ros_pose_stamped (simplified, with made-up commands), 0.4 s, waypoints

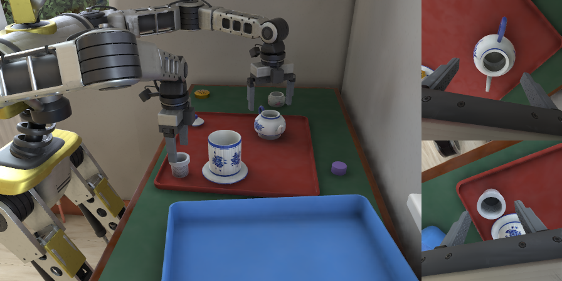R 333 61 84, 0 0 -100, 0 100 0, 77. L 532 312 116, 0 -1 -100, 86 51 0, 108. Base. Camera 629 -694 563, -23 84 -49, 97 25 -3
right_pose: {position: {x: 0.3329, y: 0.0615, z: 0.0835}, orientation: {x: 0.000, y: 1.000, z: 0.000, w: 0.001}}
right_gripper: {position: 0.0770}
left_pose: {position: {x: 0.5324, y: 0.3124, z: 0.1163}, orientation: {x: 0.493, y: 0.870, z: -0.003, w: 0.001}}
left_gripper: {position: 0.1076}
base: {forward: 0.0000, left: 0.0000, turn_left: 0.000}

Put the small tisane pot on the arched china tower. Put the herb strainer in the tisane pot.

right_pose: {position: {x: 0.3329, y: 0.0610, z: 0.0834}, orientation: {x: 0.000, y: 1.000, z: 0.000, w: 0.000}}
left_pose: {position: {x: 0.5350, y: 0.3178, z: 0.1102}, orientation: {x: 0.487, y: 0.873, z: -0.002, w: 0.001}}
